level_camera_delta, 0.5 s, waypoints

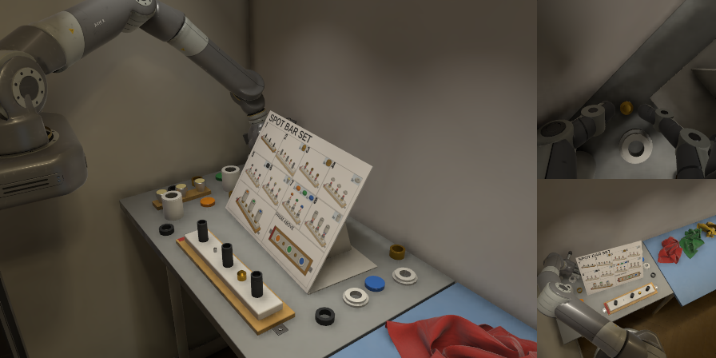R 25 622 1281, 33 93 -12, -26 -3 -96, 30, tips 0 -28 176, 30 125 157, 0 25 178, -30 122 159. Camera 664, -1 45 90, 100 2 0

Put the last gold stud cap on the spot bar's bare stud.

R502516499500500500497t500504500i500499500m500496500r500503497
